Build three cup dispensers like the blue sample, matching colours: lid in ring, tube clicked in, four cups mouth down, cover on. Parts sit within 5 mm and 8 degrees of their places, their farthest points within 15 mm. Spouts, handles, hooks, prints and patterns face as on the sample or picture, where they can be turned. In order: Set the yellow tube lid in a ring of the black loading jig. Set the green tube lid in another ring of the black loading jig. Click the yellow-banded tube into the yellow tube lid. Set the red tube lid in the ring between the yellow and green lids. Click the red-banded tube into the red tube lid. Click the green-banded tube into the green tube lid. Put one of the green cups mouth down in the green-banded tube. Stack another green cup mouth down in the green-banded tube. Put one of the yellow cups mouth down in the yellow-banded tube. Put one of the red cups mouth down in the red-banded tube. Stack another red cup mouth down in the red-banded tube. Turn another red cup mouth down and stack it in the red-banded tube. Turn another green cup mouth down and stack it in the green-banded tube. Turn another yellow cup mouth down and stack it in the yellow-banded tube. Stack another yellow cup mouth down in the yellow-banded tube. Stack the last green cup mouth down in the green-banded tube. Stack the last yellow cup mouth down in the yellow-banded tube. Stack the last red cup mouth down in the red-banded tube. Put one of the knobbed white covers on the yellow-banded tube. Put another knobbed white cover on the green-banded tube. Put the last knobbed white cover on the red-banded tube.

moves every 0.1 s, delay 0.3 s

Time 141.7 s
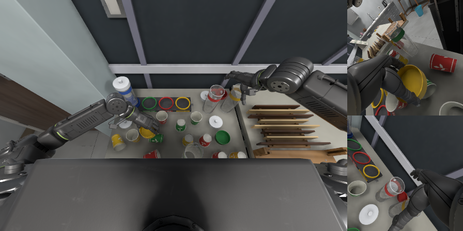C563 R564598329500600500471500596081t513469589i518610590m503611591r489611588l474604571e625563255 L472634303499600499404499527080t513508604i518416606m504415605r490418602l477421590e391591269 E500563

L547507543501493500500t500482502i499508501r500504501l500499500
L543509545501493499500
L540511547501493499500
L537513550501492499500
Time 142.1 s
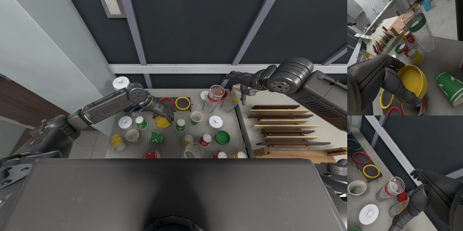C563 R564598329500600500471500596081t513469589i518610590m503611591r489611588l474604571e625563254 L491636319498600499402498519079t513507604i518416606m504415605r490418602l477420590e406593285 E500563

L534515551501492499500
L531517553501492499500
L528518553501492500500
L525523552501492500500
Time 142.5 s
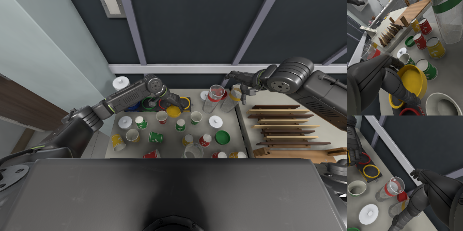C563 R564598329500600500471500596081t513469589i518610590m503611591r489611588l474604571e625563254 L503640335499600498401499512079t513507604i518416605m504415605r489419602l477420590e423595295 E500563

L520529547501491500500
L513534533502491500500
L506534517502492500500
L500525505
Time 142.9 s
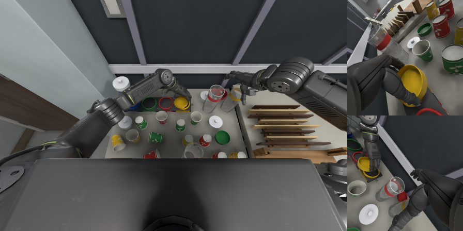C563 R564598329500600500471500596081t513469589i518610590m503611591r489611588l474604571e625563254 L513647353499600498400499503079t513507604i518416605m504415605r489419602l477420590e443592301 E500563

hold
hold
Lt501483503i499507502r501503500
L499500499
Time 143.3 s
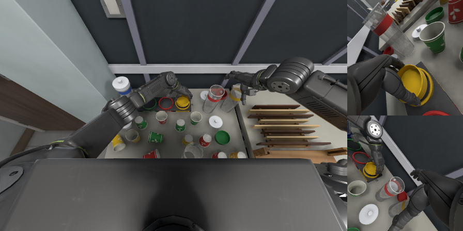C563 R564598329500600500471500596081t513469589i518610590m503611591r489611588l474604571e625563254 L515656358499600499400499496079t513507604i518416605m504415605r489419602l477420590e451592301 E500563

hold
hold
L500501499503500498500
L501503499505500497500
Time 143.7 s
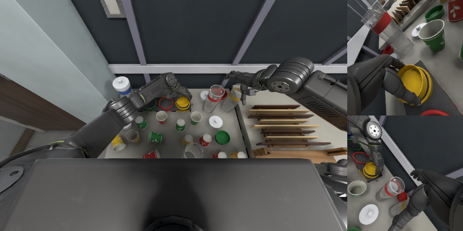C563 R564598329500600500471500596081t513469589i518610590m503611591r489611588l474604571e625563254 L515656358499600499400499496080t514508604i517416606m503415606r490419602l477420590e452592301 E500563

L501505499
L500506499t498483502
L500505498
L499506498
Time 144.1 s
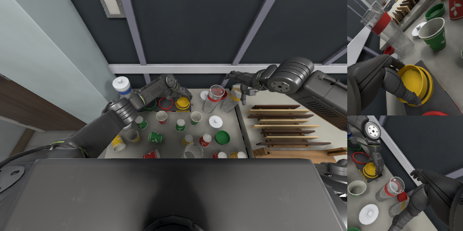C563 R564598329500600500471500596081t513469589i518610590m503611591r489611588l474604571e625563254 L515657358501600503400501496080t514508604i517416606m503415606r490419602l477420590e451593300 E500563

L499505499
L499505499
L499505499
L499506498
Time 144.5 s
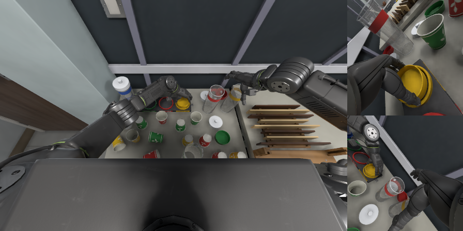C563 R564598329500600500471500596081t513469589i518610590m503611591r489611588l474604571e625563254 L515660358501600504400501496080t513508604i517416606m503415606r490419602l477420590e452594299 E500563

L499507499
L498508499
L499497500
hold
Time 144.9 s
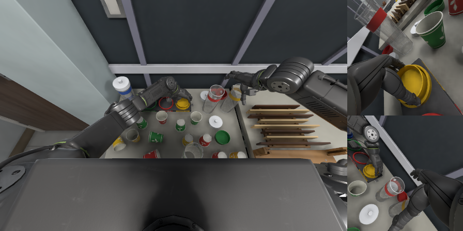C563 R564598329500600500471500596081t513469589i518610590m503611591r489611588l474604571e625563255 L516662358501600504400501496080t513508604i517416606m503415606r490419602l477420590e454594300 E500563

hold
hold
L499498498
hold
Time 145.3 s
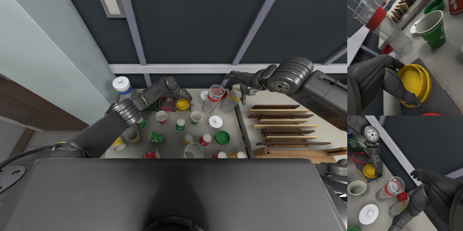C563 R564598329500600500471500596081t513469589i518610590m503611591r489611588l474604571e625563254 L516661358501600503400501496080t513508604i517416606m504415606r490419602l477420590e453594299 E500563

R499499498500498500500t500504504i500495504m500495504r500495504l501496505 Lt500490502i500504501m500504500r500502500
R499497498500495500500t500509508i500489508m500489508r500489508l502491509 Lt500498500i500501500m500501500r500501500
R500499497499490500500t500511508i500487509m500487509r500487509l502489510 L499498498t500501500i500499500m500499500r500499500l500499500
R501506495499485500500t500509506i500489508m500488508r500488508l501496504 L499497498t500501500i500499500m500498500r500498500l500498499
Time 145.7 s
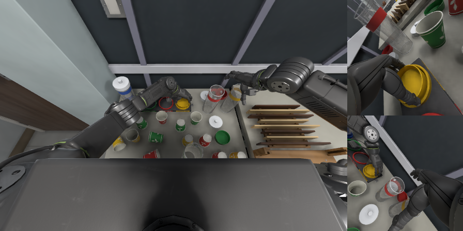C563 R564598329500600500471500596081t513469590i518609591m503610592r489611588l475604572e625563254 L516661358501600504400501496080t513508604i517416606m503415606r490419602l477420590e453594299 E500563

R502515493498481499500i500496503m500495503r500495503l500496503 Lt500501500i500498499m500497500r500497500l500498499
R502521492498479499500t500504502i500496502m500496502r500496503 L499497499t500502500i500498499m500497500r500497500l500497499
R502524492498478500500t500503502m501500500l500497502 L498492499501499500500t500506497i500493496m500493497r500490498l499491495
R502525491499478500500t500502501i500493503m500497501 L497480498501497500500t500505498i500491496m500495498r500490498l500491495
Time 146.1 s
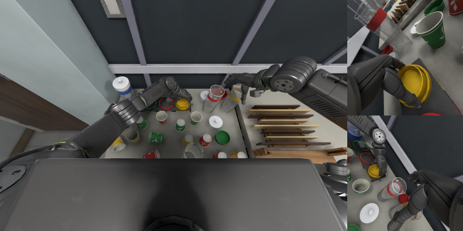C563 R564600327500600499456501590081t513480598i518596600m503596602r489597598l476595580e626561252 L516661358501600504400501496081t513510603i518414605m503413606r490417602l477420590e453594299 E500563

R502526489499478500500t500494496i500501500m500500501 L491466496500493500500t499494502i500502500m500505500r500503500l500501500
R503526488499478500500t500499500i500501500m500499501 L481454491499489499500t499489503i500505501m500504502l500502501
R503529485499478500500t500512504i500496501m500497501 L470447486499486499500i500505501
R504534481500478501500t500501500i500501500m500499500 L463444484499485499500t500496501i500500499m500504500l500499500
